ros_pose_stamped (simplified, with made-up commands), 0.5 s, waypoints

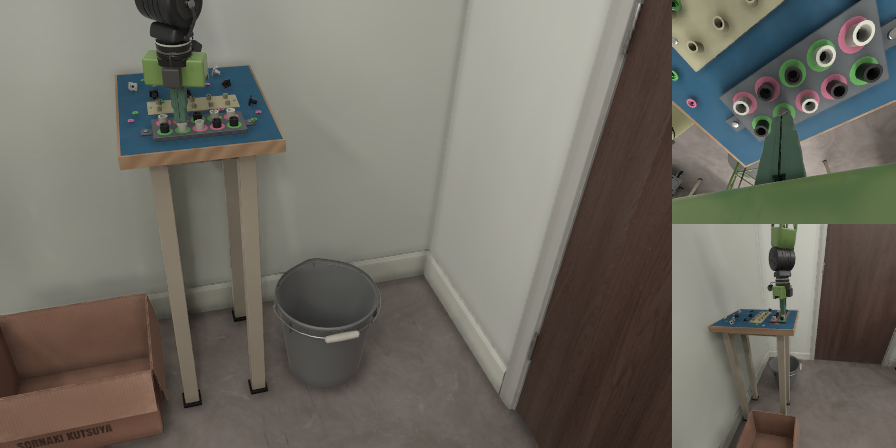R 817 -62 824, -1 0 -100, 48 -88 -1, 0. Camera -46 -848 1401, 73 37 -58, 47 -88 4
pose: {position: {x: 0.8166, y: -0.0620, z: 0.8243}, orientation: {x: -0.969, y: -0.245, z: 0.006, w: 0.003}}
gripper: {position: 0.0000}

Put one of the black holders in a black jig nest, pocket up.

pose: {position: {x: 0.9409, y: 0.0322, z: 0.8388}, orientation: {x: -0.982, y: -0.003, z: 0.185, w: 0.030}}
gripper: {position: 0.0280}
